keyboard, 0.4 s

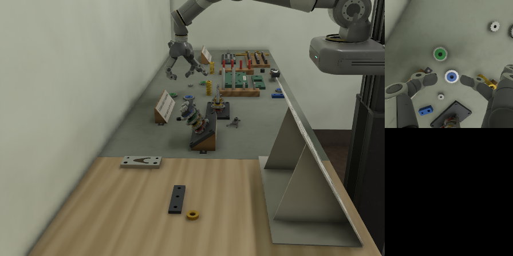R -66 452 1718, -4 100 8, 84 -1 54, 47, tips 0 -36 158, 30 123 159, 0 34 160, -30 122 160. Base. Camera 552, -1 38 92, 100 3 0

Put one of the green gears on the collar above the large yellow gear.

> a37 f57 w15 i1 q5 j1
